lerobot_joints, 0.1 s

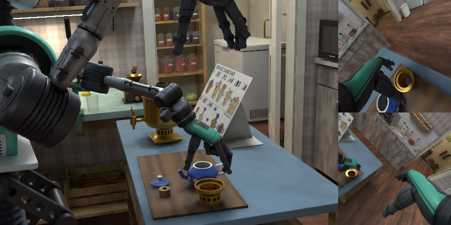R joints 0 82 57 106 89 -104 10, 366 -470 467, 1 0 -100, 100 1 1, 96, tips 15 -12 123, 21 106 124, 4 106 125, -13 107 122, -28 104 102. L joints 76 -6 -87 69 46 -58 43, 497 -223 107, 0 0 -100, -78 63 0, 95, tips 15 12 123, 23 -106 124, 6 -91 126, -10 -41 66, -21 -39 60. Torso joints 263. Base. Camera -4 -1128 546, 39 88 -26, 91 -41 -5
{"right_j1.pos": -0.3, "right_j2.pos": 82.3, "right_j3.pos": 56.8, "right_j4.pos": 106.4, "right_j5.pos": 88.6, "right_j6.pos": -103.9, "right_j7.pos": 10.0, "right_grip.pos": 100, "right_thumb_x.pos": 14.9, "right_thumb_y.pos": -12.0, "right_thumb_z.pos": 123.1, "right_index_x.pos": 21.1, "right_index_y.pos": 105.6, "right_index_z.pos": 124.2, "right_middle_x.pos": 3.9, "right_middle_y.pos": 106.3, "right_middle_z.pos": 125.3, "right_ring_x.pos": -12.5, "right_ring_y.pos": 106.7, "right_ring_z.pos": 121.6, "right_little_x.pos": -28.2, "right_little_y.pos": 104.4, "right_little_z.pos": 102.2, "left_j1.pos": 75.9, "left_j2.pos": -5.6, "left_j3.pos": -86.6, "left_j4.pos": 68.8, "left_j5.pos": 45.7, "left_j6.pos": -58.3, "left_j7.pos": 42.5, "left_grip.pos": 99, "left_thumb_x.pos": 14.8, "left_thumb_y.pos": 11.6, "left_thumb_z.pos": 123.2, "left_index_x.pos": 23.1, "left_index_y.pos": -106.1, "left_index_z.pos": 124.2, "left_middle_x.pos": 5.6, "left_middle_y.pos": -91.4, "left_middle_z.pos": 125.8, "left_ring_x.pos": -10.2, "left_ring_y.pos": -40.5, "left_ring_z.pos": 66.1, "left_little_x.pos": -21.3, "left_little_y.pos": -38.8, "left_little_z.pos": 59.8, "t1.pos": 263.5, "forward.pos": 0.0, "left.pos": 0.0, "turn_left.pos": 0.0}

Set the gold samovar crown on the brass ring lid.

{"right_j1.pos": -0.3, "right_j2.pos": 82.3, "right_j3.pos": 56.8, "right_j4.pos": 106.4, "right_j5.pos": 88.6, "right_j6.pos": -103.9, "right_j7.pos": 10.0, "right_grip.pos": 100, "right_thumb_x.pos": 14.9, "right_thumb_y.pos": -12.0, "right_thumb_z.pos": 123.1, "right_index_x.pos": 21.1, "right_index_y.pos": 105.6, "right_index_z.pos": 124.3, "right_middle_x.pos": 3.9, "right_middle_y.pos": 106.3, "right_middle_z.pos": 125.3, "right_ring_x.pos": -12.6, "right_ring_y.pos": 106.7, "right_ring_z.pos": 121.6, "right_little_x.pos": -28.2, "right_little_y.pos": 104.3, "right_little_z.pos": 102.2, "left_j1.pos": 75.9, "left_j2.pos": -5.6, "left_j3.pos": -86.6, "left_j4.pos": 68.8, "left_j5.pos": 45.7, "left_j6.pos": -58.3, "left_j7.pos": 42.6, "left_grip.pos": 100, "left_thumb_x.pos": 14.8, "left_thumb_y.pos": 11.5, "left_thumb_z.pos": 123.6, "left_index_x.pos": 23.4, "left_index_y.pos": -106.0, "left_index_z.pos": 124.3, "left_middle_x.pos": 6.1, "left_middle_y.pos": -106.4, "left_middle_z.pos": 125.1, "left_ring_x.pos": -10.2, "left_ring_y.pos": -40.6, "left_ring_z.pos": 66.2, "left_little_x.pos": -20.9, "left_little_y.pos": -38.7, "left_little_z.pos": 59.8, "t1.pos": 263.5, "forward.pos": 0.0, "left.pos": 0.1, "turn_left.pos": 0.0}
